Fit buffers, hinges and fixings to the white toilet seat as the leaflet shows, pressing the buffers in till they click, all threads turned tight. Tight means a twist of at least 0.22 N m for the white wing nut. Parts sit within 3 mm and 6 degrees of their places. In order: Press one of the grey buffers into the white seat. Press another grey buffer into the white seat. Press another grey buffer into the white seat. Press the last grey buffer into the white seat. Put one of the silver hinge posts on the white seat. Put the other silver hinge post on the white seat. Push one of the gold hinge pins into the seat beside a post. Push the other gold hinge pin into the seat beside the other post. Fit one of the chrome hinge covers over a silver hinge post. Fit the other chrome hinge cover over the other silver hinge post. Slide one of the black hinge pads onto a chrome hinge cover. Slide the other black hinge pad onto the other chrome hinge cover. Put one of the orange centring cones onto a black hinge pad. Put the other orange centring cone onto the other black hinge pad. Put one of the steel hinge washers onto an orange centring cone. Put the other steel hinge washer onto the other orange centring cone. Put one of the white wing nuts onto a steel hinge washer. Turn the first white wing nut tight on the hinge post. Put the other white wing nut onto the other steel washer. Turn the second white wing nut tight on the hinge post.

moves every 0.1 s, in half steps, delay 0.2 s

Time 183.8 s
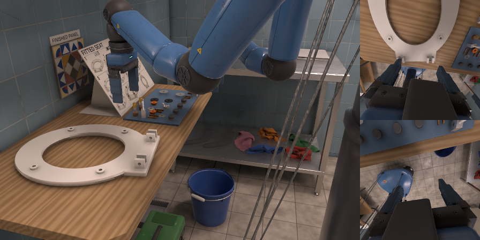C525 R533605545500600500531500595094e571564477 L455582464500600500531500595094e506547407

hold
B502498496
B506492485
B511483471
B516475457
B520468446
B523463438
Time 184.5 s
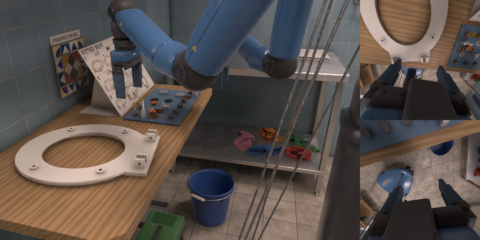C525 R545604557500600500541500591094e574564485 L459582485500600501541499591094e504547420

B525459433
B525458429
B525459429
B523462434
B521466440
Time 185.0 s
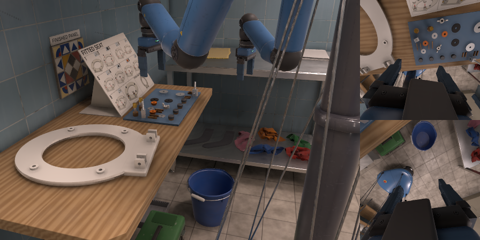C525 R576605586500600500562500579094e589564509 L476582537500600500562500579094e504547465

B518471449
B514478461
B509485474
B504494488
hold
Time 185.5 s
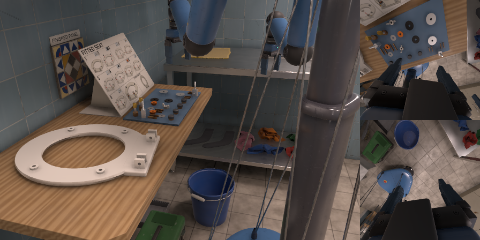C525 R604605601500600499575501567094e602564522 L497582570500600499575501567094e511547494

hold
hold
hold
hold
hold
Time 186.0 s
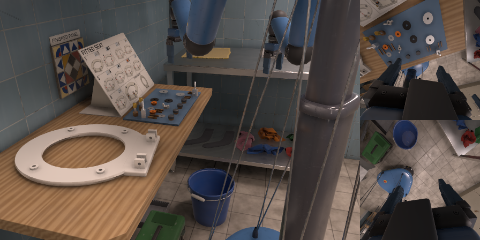C525 R604604599500600500575500566094e602564522 L496582568500600500575500566094e511547494

hold
hold
hold
R504498492500508500500 L495510479504500501460
R509500489500516500500 L493524460507500502460
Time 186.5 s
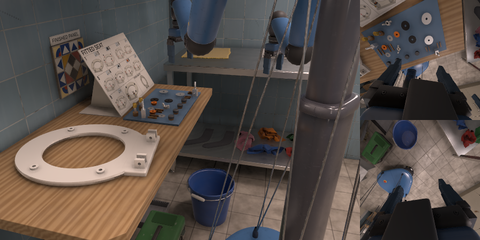C525 R604605600500600500575500566094e603564522 L496582569500600500575500566094e511547495

R513500483500522500500 L490538440510500503460
R516500478500528500500 L487544426515500506500
R516498473500532500500 L484550419515500506500
R518498473500534500500 L484552417512500504460
R517500475500534500500 L484556417
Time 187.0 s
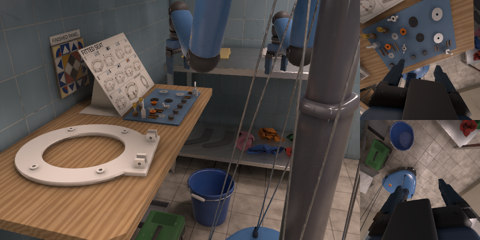C525 R608605594500600500590500544094e603564518 L493594550496599512575495566058e514559472

R517500477500532500500 L484560419498500501500
R516500480500530500500 L484564423490500497500
R514500480499528498500 L484566425486500496500
R512500485499522498500 L486562429486500496500
R509500489500514500500 L488554436488500496500
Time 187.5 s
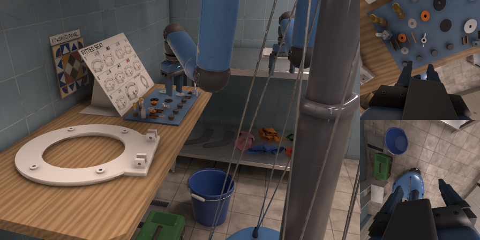C525 R612605589500600500598500518094e602564512 L488610530498600508575496566040e518564452

L493538456490500497500
L495522474
R500500500500500500500 L496510489496500501500
L498504494
hold
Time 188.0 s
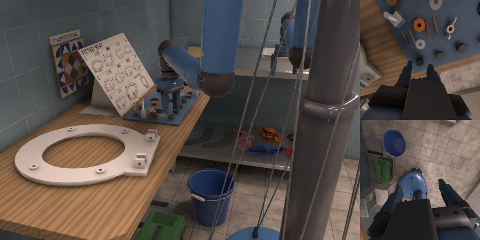C525 R613605587500600500599500512094e602564510 L486619519500600500575500566040e520564446

L500500500
hold
hold
hold
L501514502
L499526504
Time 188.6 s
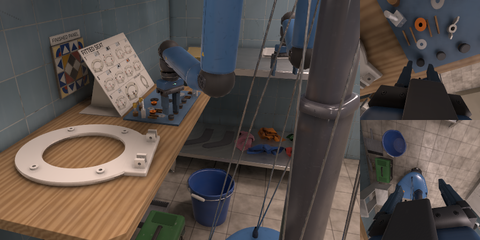C525 R613605587500600500599500512094e602564510 L486619519499600500575500566040e520564446

L499526503
L500518500
L500510500
hold
hold
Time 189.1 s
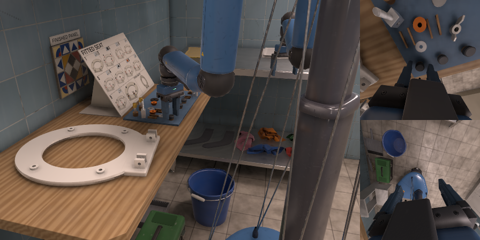C525 R613605587500600500599500512094e602564510 L486625520499600500575500566040e520564447

L500498500500500500460
hold
hold
hold
hold
hold
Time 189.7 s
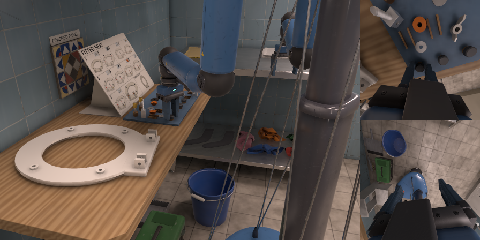C525 R613605587500600500599500512094e602564510 L486625520499600500575500566023e520564447

L500496500
L497478497
L490460491
L468464469
L441478446
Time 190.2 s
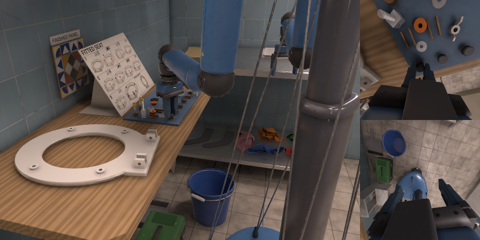C525 R613605587500600500599500512094e602564510 L485620519499600500575500566022e520564446

L428488434
L425492431
L423494431
L423494431
R501500502 L423492431
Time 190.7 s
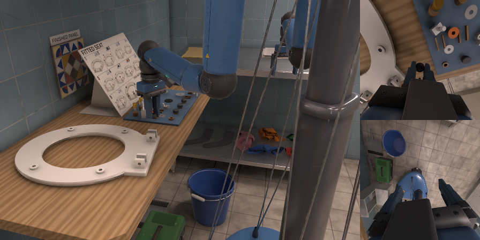C525 R613605587500600500599500512094e602564510 L466616502500600501575500566022e521564444

L423492431
L423494431
L423494431
L421494432
L421496432
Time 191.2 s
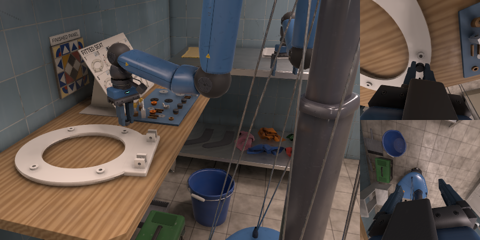C525 R613605587500600500599500512094e602564510 L442614481500600501575500566022e515564446

L422496434
L424498433
L423498431
L421498432
L423500431
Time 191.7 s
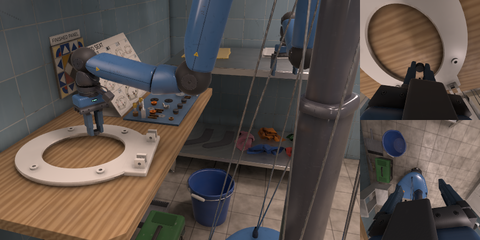C525 R613605587500600500599500512094e602564510 L421614462500600500575500566022e501562447

L423500431
L423498431
L424498433
L430498438
L438498443
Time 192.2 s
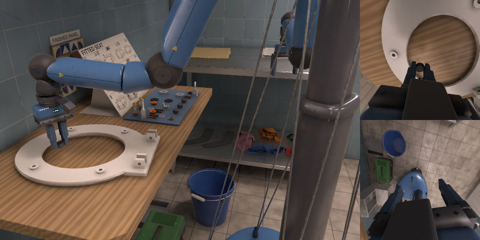C525 R613605587500600500599500512094e602564510 L401614445500600500575500566022e481555443

L454498459
L473498478
L488498489
L494498496500500500500
L499498498
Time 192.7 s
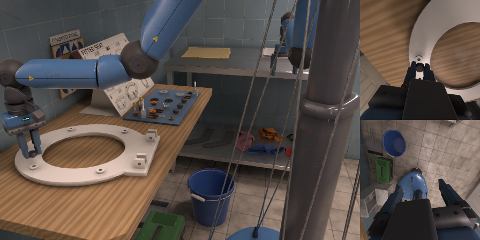C525 R613605587500600500599500512094e602564510 L390614435500600500575500566022e470548440

hold
hold
hold
L500500500
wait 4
L499516503
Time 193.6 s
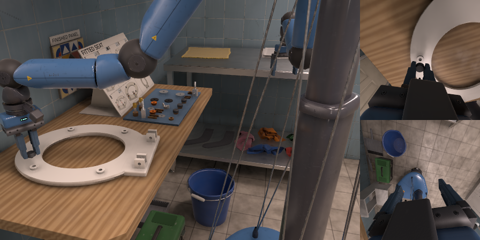C525 R613605587500600500599500512094e602564510 L390614435500600500575500566022e469548440

L499532503
L499532503
L499524503498500501500
L498516501
L500512500
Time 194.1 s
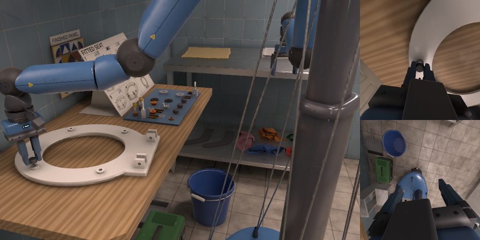C525 R613605587500600500599500512094e602564510 L390620436500600500575500566022e468547440

L502514499
L500520500
L500522500
L502532499
hold
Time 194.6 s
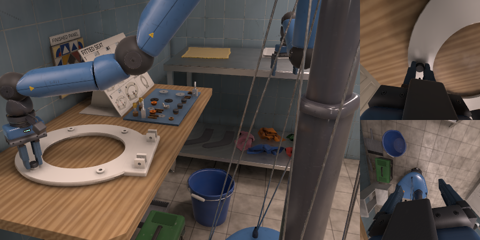C525 R614605587500600500599500512094e602564510 L389622436499600499575501566022e467546440

hold
L500520500
L502510499
L500500500
L500494500
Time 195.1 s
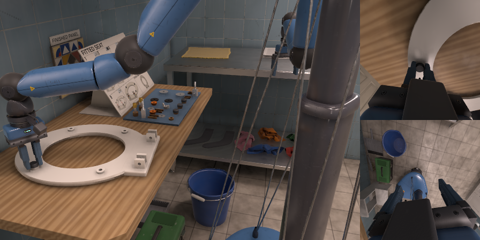C525 R613605587500600500599500512094e602564510 L389623436499600500575501566022e467547440

L500492500
hold
hold
L500492500500500500516
hold
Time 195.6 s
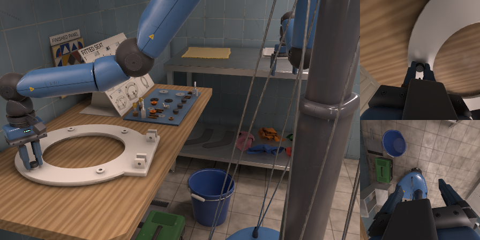C525 R613605587500600500599500512094e602564510 L389623436500600500575500566022e468547440

hold
hold
hold
hold
L508494504
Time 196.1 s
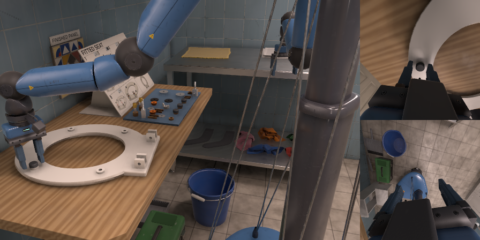C525 R613605587500600500599500512094e602564510 L389621436499600500575501566038e468547440

L515478514
L533476533
L556486557
L574496572
L579498576
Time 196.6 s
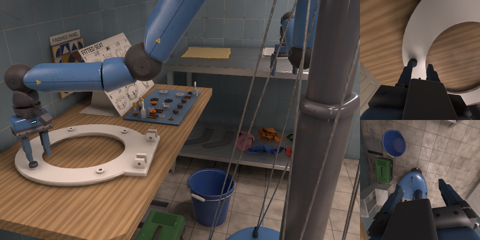C525 R613605587500600500599500512094e602564510 L396618443500600500575501566038e477553443

L578500579
L578500577
L578500577
L576500577
L578500577
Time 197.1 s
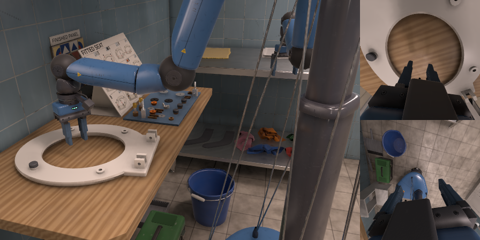C525 R613605587500600500599500512094e602564510 L418617464499600499575501566038e497561448

L578498577
L578498577
L578500577
L578504577
L576506577
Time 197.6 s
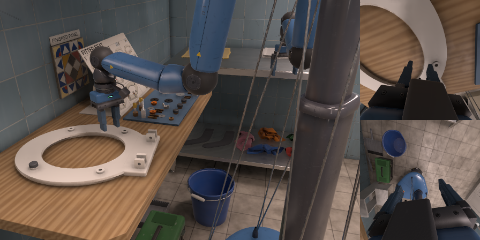C525 R613605587500600500599500512094e602564510 L443617488499600499575501566038e511564448

L574504580
L576504579
L576504577
L576504577
L576504579
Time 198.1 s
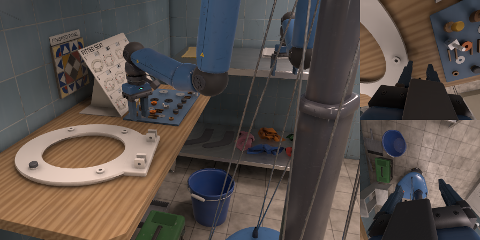C525 R613605587500600500599500512094e602564510 L464618509499600499575501566038e516564449

L576506579
L576506577
L572504574
L558502562
L540502543
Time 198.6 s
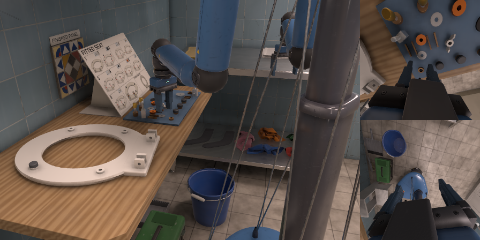C525 R613605587500600500599500512094e602564510 L485619529499600499575501566038e516563455

L524502526
L511500513
L504500505502500499500
L501500502
hold
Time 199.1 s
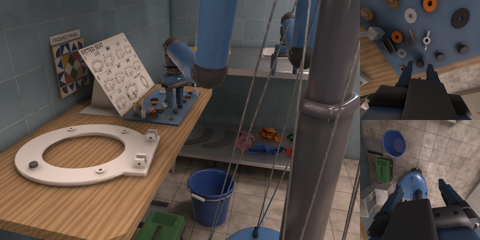C525 R613605587500600500599500512094e602564510 L490619535500600500575501566038e516563459

hold
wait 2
L501512497
L502526495
L503526497
L502518499
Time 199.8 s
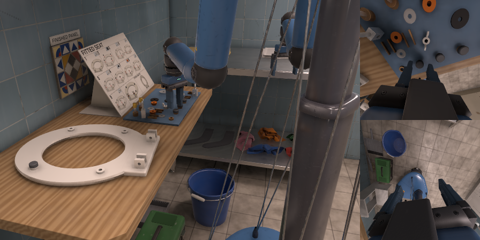C525 R613605587500600500599500512094e602564510 L490621534500600500575500566038e516563459

L500508500
L500502500
L500500500500500500462
hold
hold
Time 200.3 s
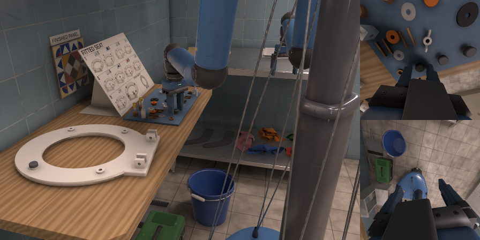C525 R613605587500600500599500512094e602564510 L490625534500600500575500566038e516563458

hold
hold
hold
L500496500
L499478496
L495460487
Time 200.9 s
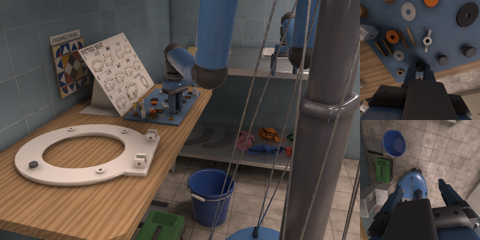C525 R613605587500600500599500512094e602564510 L490625534500600500575500566022e516563458

L482462460
L467474429
L459482413
L456486410
L456488410
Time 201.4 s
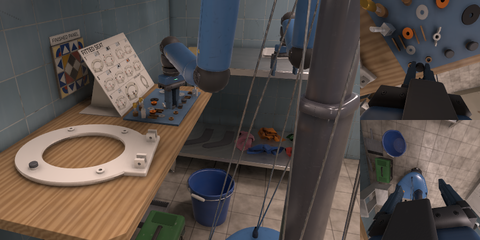C525 R613605587500600500599500512094e602564510 L485617523500600500575500566022e519564449

L458490409
L458490409
L456490410
L455490408
L457492407
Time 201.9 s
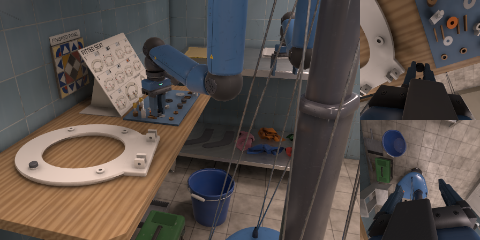C525 R613605587500600500599500512094e602564510 L471613495500600501575499566022e526564438

L457498407
L455500408
L455504408
L455506408
L455508408
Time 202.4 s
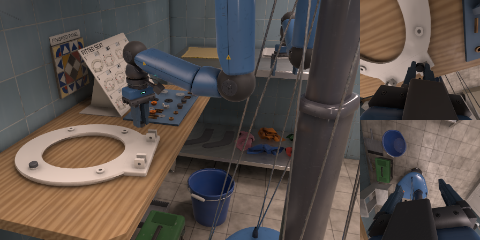C525 R613605587500600500599500512094e602564510 L460612472500600501575499566022e532564438

L455508408
L455508408
L454508410
L458508415
L463508424
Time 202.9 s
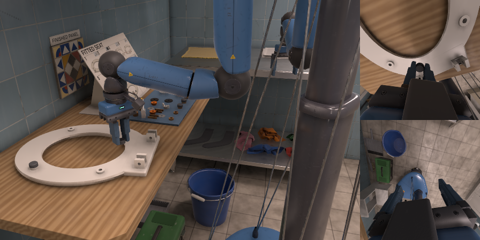C525 R613605587500600500599500512094e602564510 L448614447500600501575499566022e526564442

L473506448
L483502470
L492500484
L497500492
hold
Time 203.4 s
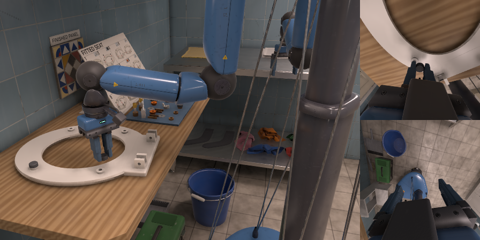C525 R613605587500600500599500512094e602564510 L440616432500600500575500566022e519564442

hold
hold
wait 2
L494514494
L487528488
L490528489
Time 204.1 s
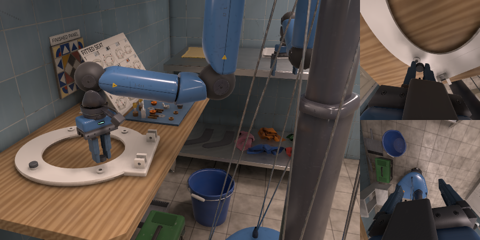C525 R613605587500600500599500512094e602564510 L440617431500600500575500566022e519564442

L496522495
L500518500
L500518500
L500530500
L498530501
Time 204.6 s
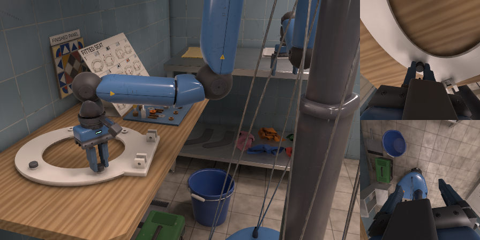C525 R614605587500600500599500512094e602564510 L439623430500600500575500566022e517564442

L500532500
L500530500
L500520500
L500508500
L500498500
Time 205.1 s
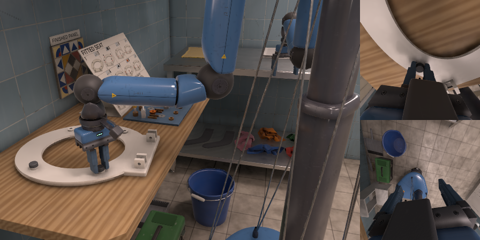C525 R614605587500600500599500512094e602564510 L438623430499600500575501566022e517564442

L500492500
L500490500
L500490500
hold
hold
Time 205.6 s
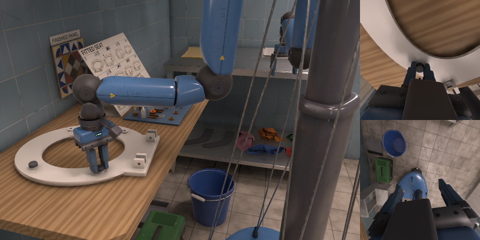C525 R613605587500600500599500512094e602565510 L438623430499600500575501566022e518565442

hold
L500494500502500499516
hold
hold
hold
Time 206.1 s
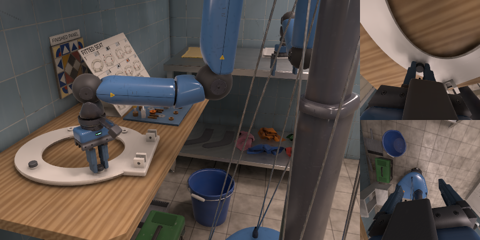C525 R613605587500600500599500512094e602564510 L438622430499600500575500566036e518564442

L503498501
L503486509
L509474525
L517480555
L527492584
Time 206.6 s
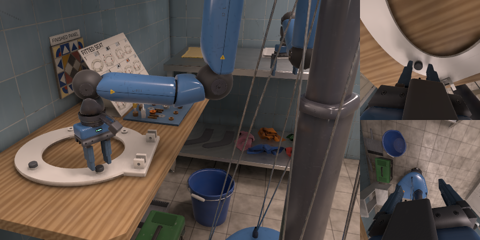C525 R613605587500600500599500512094e602564510 L439618432500600500575500566038e519564442

L531496595
L530498600
L530500600
L530500600
L530498600
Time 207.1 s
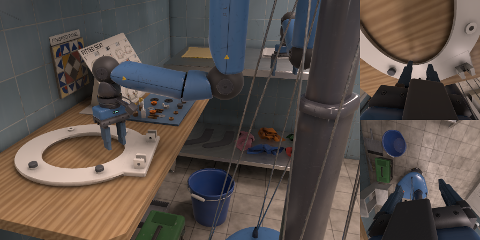C525 R613605587500600500599500512094e602564510 L447617458500600500575501566038e526564442

L530498600
L530498600
L534500598
L539500599
L542500597
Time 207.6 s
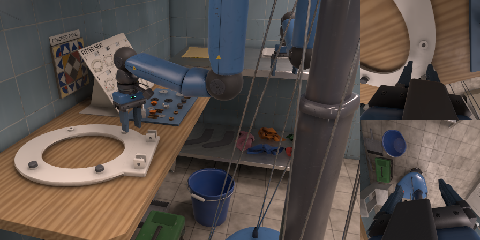C525 R613605587500600500599500512094e602564510 L456617485500600500575501566038e523564441

L546502594
L547504592
L551504590
L553504592
L555504591
